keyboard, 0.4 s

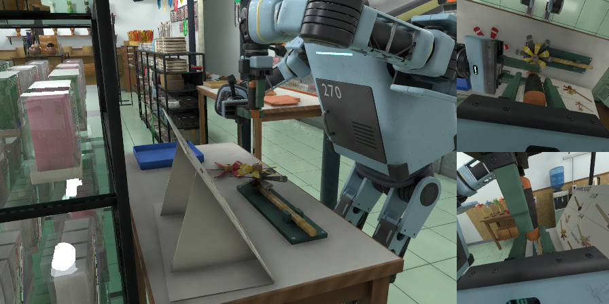R 67 200 1026, 32 0 -95, -95 0 -32, 26. L 72 165 1026, -1 100 -2, 33 -1 -94, 46. Base. Camera 432, -1 29 96, 100 2 0

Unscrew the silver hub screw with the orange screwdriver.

R> x26 L> f1 x40
